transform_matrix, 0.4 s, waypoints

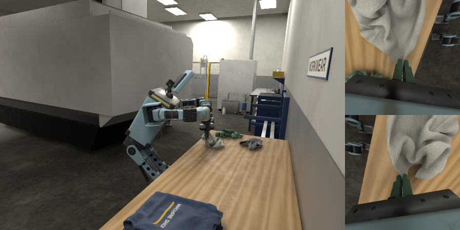R 481 -107 893, 8 2 -100, 91 40 8, 4. L 478 111 898, 10 -1 -100, -96 25 -9, 4. Base. Camera 549 -1887 1449, -20 96 -20, 98 21 2
right matrix: -0.399 0.913 0.079 0.481 0.917 0.399 0.023 -0.107 -0.011 0.081 -0.997 0.893; gripper: 0.004
left matrix: -0.253 -0.963 0.095 0.478 -0.967 0.253 -0.011 0.111 -0.014 -0.095 -0.995 0.898; gripper: 0.004
base: 0.000 0.000 0.000

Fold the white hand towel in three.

right matrix: -0.262 0.950 0.168 0.491 0.965 0.260 0.033 -0.110 -0.012 0.171 -0.985 0.950; gripper: 0.000
left matrix: -0.176 -0.968 0.180 0.486 -0.984 0.177 -0.013 0.116 -0.019 -0.180 -0.984 0.954; gripper: 0.000
